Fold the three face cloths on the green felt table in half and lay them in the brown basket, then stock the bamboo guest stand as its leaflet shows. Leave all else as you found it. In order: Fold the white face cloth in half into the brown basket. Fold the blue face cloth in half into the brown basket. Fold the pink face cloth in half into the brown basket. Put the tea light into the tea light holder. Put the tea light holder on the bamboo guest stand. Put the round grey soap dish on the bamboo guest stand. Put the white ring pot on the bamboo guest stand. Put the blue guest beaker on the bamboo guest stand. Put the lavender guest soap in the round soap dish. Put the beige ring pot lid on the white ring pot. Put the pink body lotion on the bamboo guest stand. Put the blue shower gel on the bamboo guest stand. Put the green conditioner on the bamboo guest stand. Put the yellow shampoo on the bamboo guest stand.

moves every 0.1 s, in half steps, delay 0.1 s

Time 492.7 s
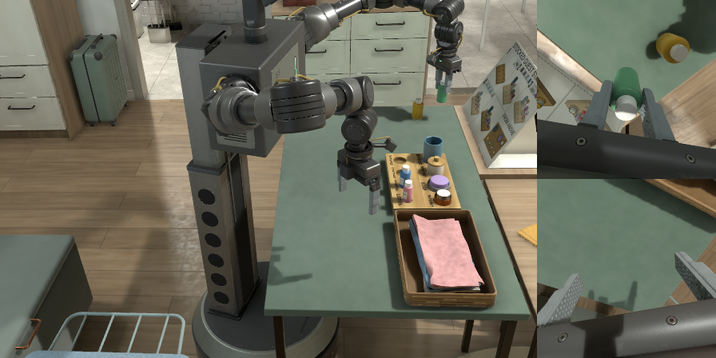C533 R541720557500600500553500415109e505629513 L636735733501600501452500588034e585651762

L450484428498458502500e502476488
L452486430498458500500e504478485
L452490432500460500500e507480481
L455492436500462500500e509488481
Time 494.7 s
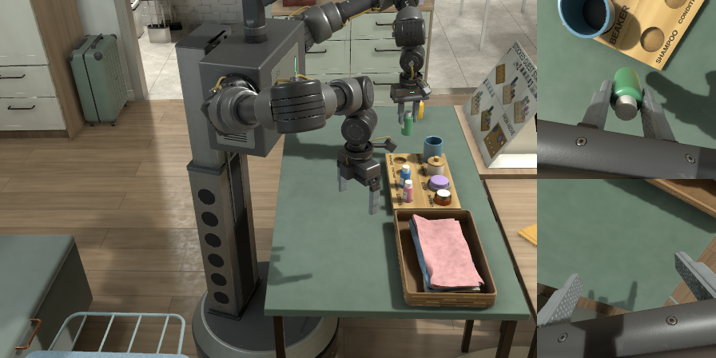C533 R541721557500600500553500415109e505629513 L595732674500600500401500485034e597640730

L485504452498478500500e507498451
L489506451500480500500
L489512451500480500500
L489514447500480500500
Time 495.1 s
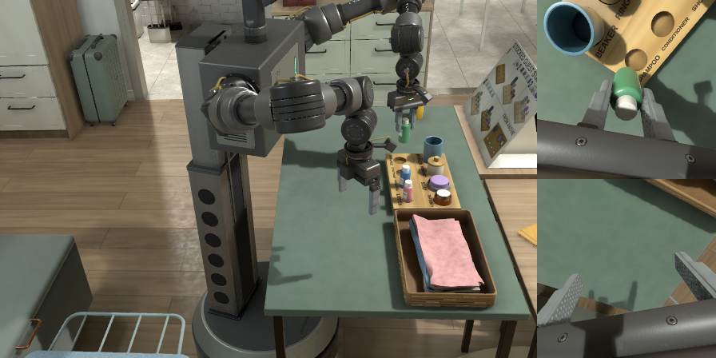C533 R541720557500600500553500415109e505629513 L591733664500600500405500469034e599639719

L491518447498482500500
L491518447498484500500
L491520451500484500500
R500500500 L492518455500484500500
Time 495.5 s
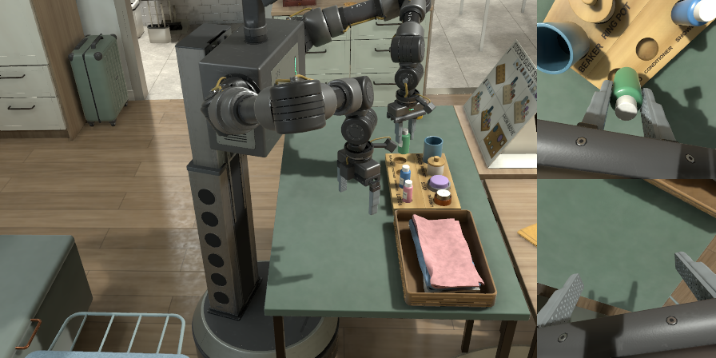C533 R541720557500600500553500415109e505629513 L589737653500600500410500457034e600642708

L492518461500486500500
L493516467500488500500
L496512474500492500500
L498506484
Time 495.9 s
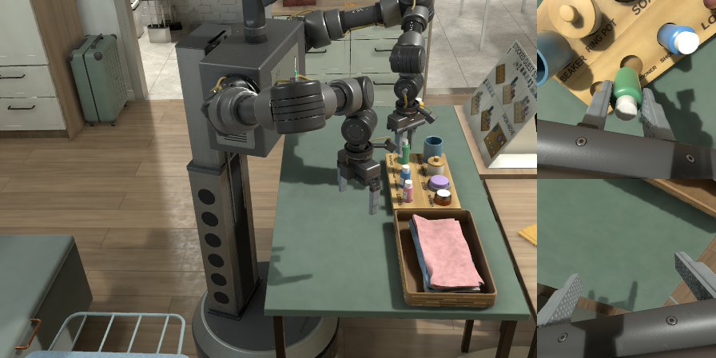C533 R541721557500600500553500415109e505629513 L588741645500600500414500448034e601646699

L499502492498498500500
hold
hold
hold
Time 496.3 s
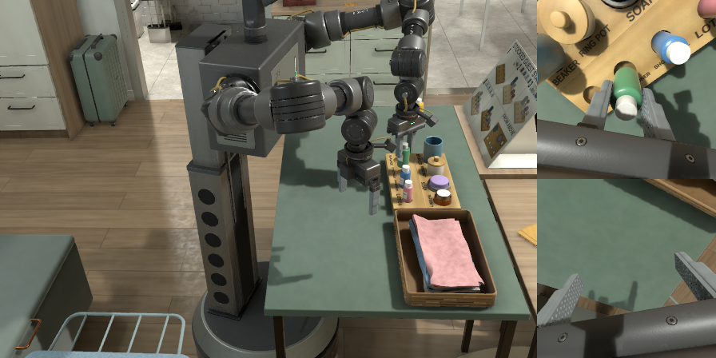C533 R541721557500600500553500415109e505629513 L587742643500600500416500446034e601647697

hold
hold
L498500502
hold
hold
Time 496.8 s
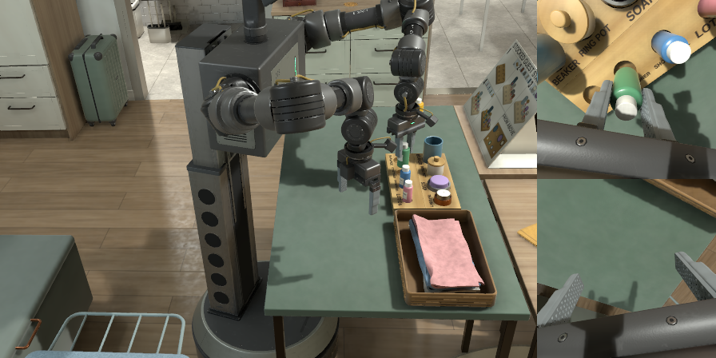C533 R541721557500600500553500415109e505629513 L587742643500600500416500446034e601647697

hold
L500506500e497496492
L500512500e499502494
L500518502
L500522502
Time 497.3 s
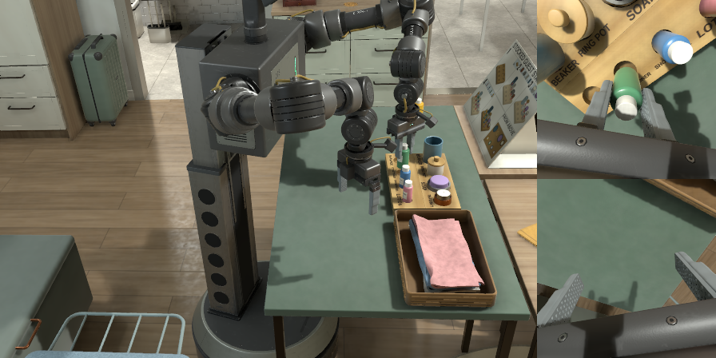C533 R541721557500600500553500415109e505629513 L587743643500600500416500446034e601647696

L500522502
L500518500
L500514500
L500514500
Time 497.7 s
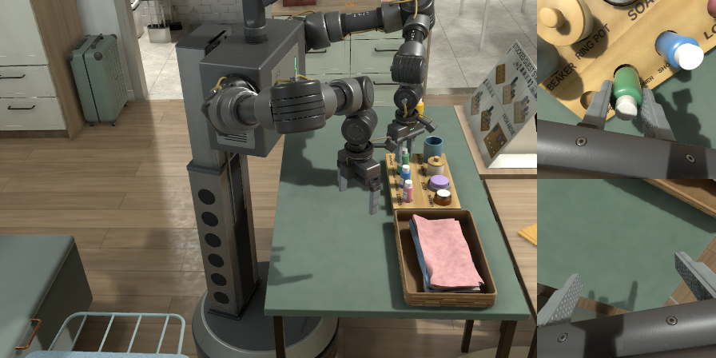C533 R541721557500600500553500415109e505629513 L587747643500600500416500446034e601650696

L500510500
L500506500
L500502500
hold
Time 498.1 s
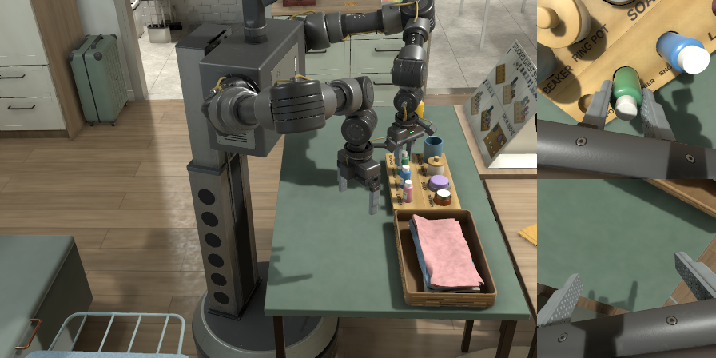C533 R541721557500600500553500415109e505629513 L587750643500600500416500446034e602652696

hold
L500502500
L500506502
L500508502
L500510500
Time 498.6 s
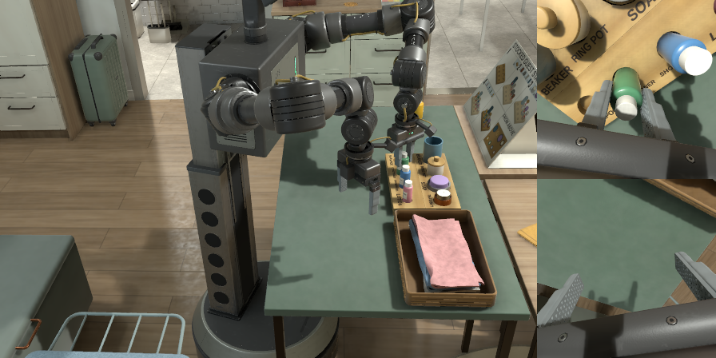C533 R541721557500600500553500415109e505629513 L587751643500600500416500446034e602653696

L500510500
L498508500
hold
hold
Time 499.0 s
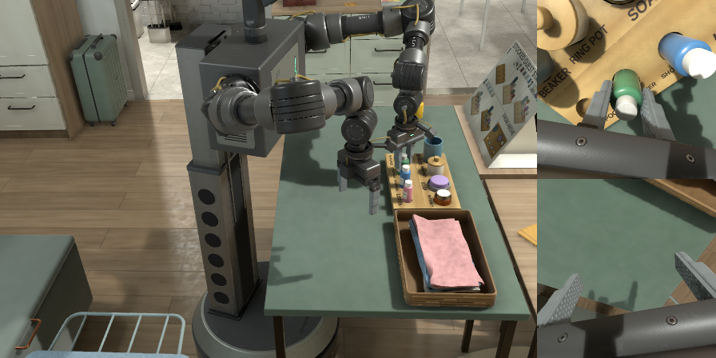C533 R541721557500600500553500415109e505629513 L587752643500600500416500446034e602654695

L500500500500500500518
hold
hold
hold
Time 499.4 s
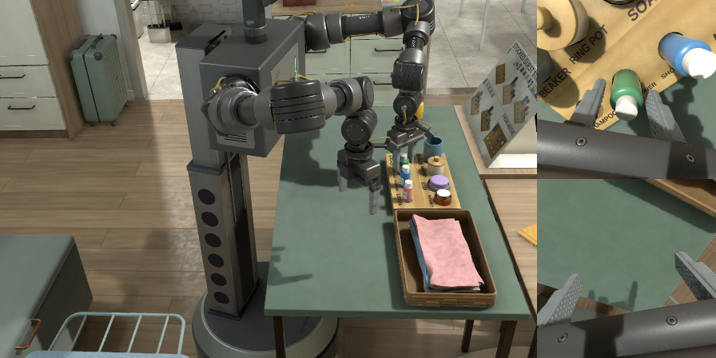C533 R541721557500600500553500415109e505629513 L587752643500600500416500446052e602654695

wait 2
L500492502
L500482502
L500470500
L498462500
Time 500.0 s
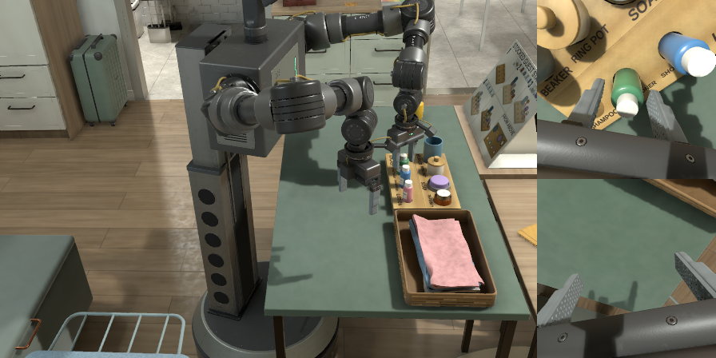C533 R541721557500600500553500415109e505629513 L588751643500600500416500446052e602653696

L498456500
L498458502
L501464504e493466505
L501472506502502500500e495472507
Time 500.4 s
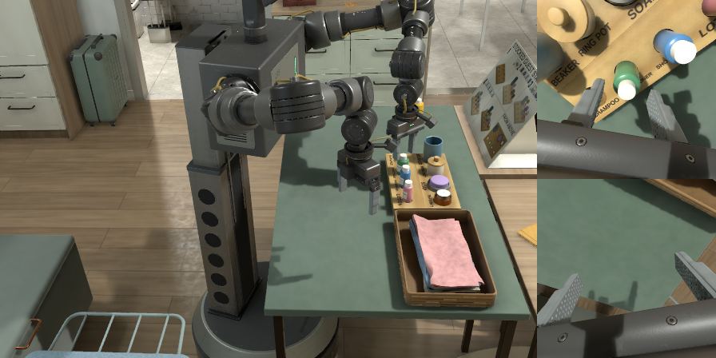C533 R541721557500600500553500415109e505629513 L587743644500600500416500446052e601647697

L502476516502506500500e496478515
L504480526500512500500e498484529
L507482537500518500500
L509484549500524500500
